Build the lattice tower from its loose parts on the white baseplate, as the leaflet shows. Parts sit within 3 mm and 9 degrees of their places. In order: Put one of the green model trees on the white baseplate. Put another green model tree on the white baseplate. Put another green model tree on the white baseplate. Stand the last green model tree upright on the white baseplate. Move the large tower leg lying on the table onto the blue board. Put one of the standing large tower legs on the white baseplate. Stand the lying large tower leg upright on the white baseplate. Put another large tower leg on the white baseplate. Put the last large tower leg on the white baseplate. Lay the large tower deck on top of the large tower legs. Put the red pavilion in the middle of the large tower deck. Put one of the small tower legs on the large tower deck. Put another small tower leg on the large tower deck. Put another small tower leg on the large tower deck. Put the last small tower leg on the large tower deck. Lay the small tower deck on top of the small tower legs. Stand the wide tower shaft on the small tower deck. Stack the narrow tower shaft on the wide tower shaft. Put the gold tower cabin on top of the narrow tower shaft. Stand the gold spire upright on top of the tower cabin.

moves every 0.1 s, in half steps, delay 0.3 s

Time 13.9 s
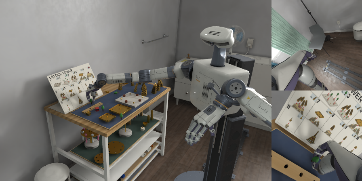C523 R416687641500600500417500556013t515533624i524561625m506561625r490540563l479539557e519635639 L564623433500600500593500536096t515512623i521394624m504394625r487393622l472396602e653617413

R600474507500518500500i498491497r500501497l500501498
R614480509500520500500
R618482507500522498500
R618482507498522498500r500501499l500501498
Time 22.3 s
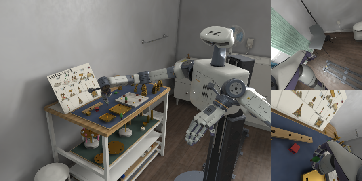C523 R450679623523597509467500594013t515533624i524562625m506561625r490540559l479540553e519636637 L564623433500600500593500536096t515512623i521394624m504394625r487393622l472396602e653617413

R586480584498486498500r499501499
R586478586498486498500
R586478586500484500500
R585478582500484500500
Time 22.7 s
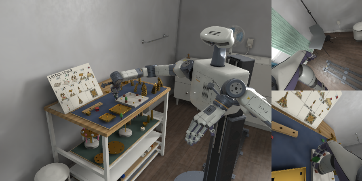C523 R465676637523597512458499591013t515533624i524561625m506561625r490542557l478541551e534630660 L564623433500600500593500536096t515512623i521394624m504394625r487393622l472396602e653617413

R586478584500484500500
R584478584498484498500
R583484582498486498500e601380516
R579496576498486500500
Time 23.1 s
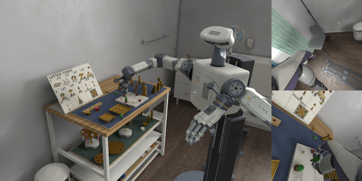C523 R483671656521597514447499585013t515533624i524561625m506561625r490542556l478542551e553612677 L564623433500600500593500536096t515512623i521394624m504394625r487393622l472396602e653618413

R563514560500488500500
R540536540500490500500
R516540518500492500500
R503526506
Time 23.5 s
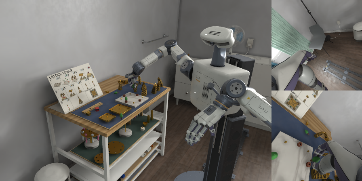C523 R499669672520597516439500579013t515533624i524561625m506561625r490542556l478542551e572588681 L564623433500600500593500536096t515512623i521394624m504394625r487393622l472396602e653617413

hold
hold
hold
R500510500500500504500
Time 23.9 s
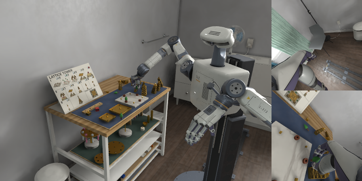C523 R505675678519597517434500575013t515533624i524561625m506561625r490542556l478542551e577583680 L564623433500600500593500536096t515512623i521394624m504394625r487393622l472396602e653617413

R502522498501500508500
R504530498501500510500
R504528498501500510500
R502524498
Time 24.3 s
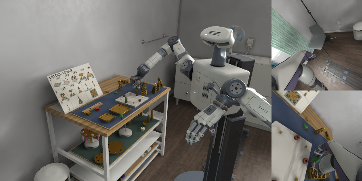C523 R505675678519597517435499576013t515533624i524561625m506561625r490542556l478542551e576584680 L564623432500600500593500536096t515512623i521394624m504394625r487393622l472396602e653617413

R500518498500500504500
R500516500
R500516502t503516494r500501500
R502516500
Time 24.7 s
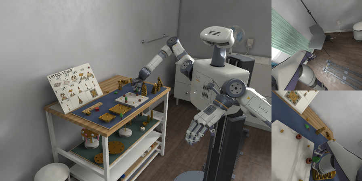C523 R505681677513598518435495576013t515533624i524561625m506561625r490542556l478542551e575585680 L564623433500600500593500536096t515512623i521394624m504394625r487393622l472396602e653617413

R500514500
hold
Rt501511497i498493498m500495499
R500502500t501512497
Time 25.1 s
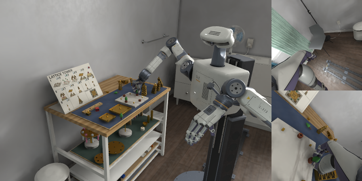C523 R505684677512598517435495576013t515533624i524561625m506561625r490543556l478542551e574586681 L564623433500600500593500536096t515512623i521394624m504394625r487393622l472396602e653617413

Rt501511497
Rt502513496m500495498
Rt501507498i499496499m500497499
R500500500t500500499i501500500m500499500
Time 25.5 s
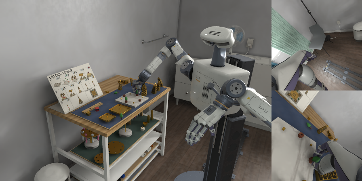C523 R505684677512598517435494576013t515533624i524561625m506561625r490543556l478542551e574587681 L564623432500600500593500536096t515512623i521394624m504394625r487393622l472396602e653617413

Rt500498500i500502500m500502500
Rt500496500i500504500m500505500
Rt500492501i500509500m500510500r500499502l500499501
Rt500492500r500498504l501497503
R498488498t500495500i500504500m500504500r500499503l501498505
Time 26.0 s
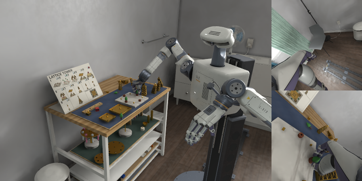C523 R505684677512598517435495576017t515531624i524563625m506562625r490543556l478542551e574587681 L564623433500600500593500536096t515512623i521394624m504394625r487393622l472396602e653617413

R496470496r500499506l500499503
R491454485500496500500l500500502
R489446471498488500500r500499505l500500502
R484456452498478502500t500498500i500502500m500502500r500500502
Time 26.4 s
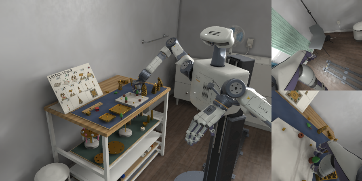C523 R505683677512598517435495576033t515523624i524571625m506571626r490541560l479539555e574586681 L564623433500600500593500536096t515512623i521394624m504394625r487393622l472396602e653617413

R480476436496468502500r500500502l501500502
R477496426496462502500l501500502
R475502423494460501500
R477502424494460501500l500500501
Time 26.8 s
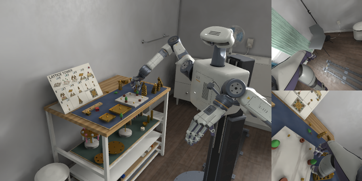C523 R503674670510598517428495569035t515522624i524572625m506572625r490540565l478539557e577583680 L564623432500600500593500536096t515512623i521394624m504394625r487393622l472396602e653617413

R479500422494460501500l500500501
R479500424496460502500
R477502422494460501500
R475500425494460501500
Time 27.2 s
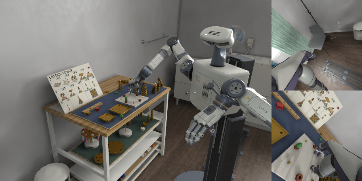C523 R498674655504599516412496547037t515521624i524573625m506573626r490540566l479539559e575585680 L564623433500600500593500536096t515512623i521394624m504394625r487393622l472396602e653617413

R477502424494460499500
R477500424494460499500
R477502422494460499500
R477500424494460499500
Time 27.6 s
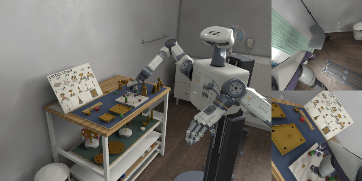C523 R493674640500599513403497522037t515521624i524573625m506573626r490540566l478539559e572589681 L564623433500600500593500536096t515512623i521394624m504394625r487393622l472396602e653617413

R477502426494460499500
R477500426494460499500
R475500425494460497500
R475500423494460497500
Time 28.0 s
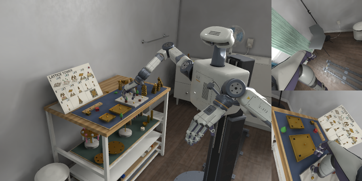C523 R489674625498600509400498495037t515521624i524573625m506573626r490540566l478539559e566595680 L564623433500600500593500536096t515512623i521394624m504394625r487393622l472396602e653617413

R475500423496460498500
R475500421496460498500
R477500424496460498500
R477502426494462497500
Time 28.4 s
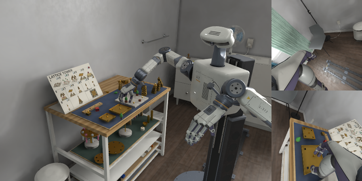C523 R484675610497600505405499469037t515521624i524573625m506573626r490540566l478539559e559604679 L564623433500600500593500536096t515512623i521394624m504394625r487393622l472396602e653617413

R475502425494462497500
R478508432496462496500
R481520444498466496500
R489524465498476498500
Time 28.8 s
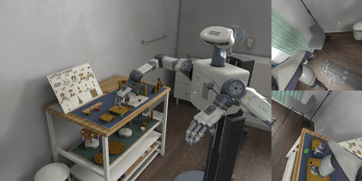C523 R479675595498600502417499445037t515521624i524573625m506573626r490540566l478539559e551616675 L564623433500600500593500536096t515512623i521394624m504394625r487393622l472396602e653617413

R496514484498488500500
hold
hold
hold
